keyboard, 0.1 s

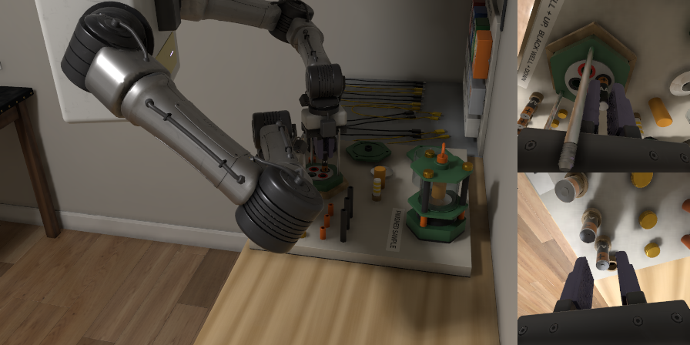R -2 648 1033, 0 100 0, 90 0 -44, 30. L 119 621 1217, 0 100 -1, 99 0 17, 13. Base. Camera 728, -3 48 88, 100 6 0

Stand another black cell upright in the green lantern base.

R> x30 L> a1 x12
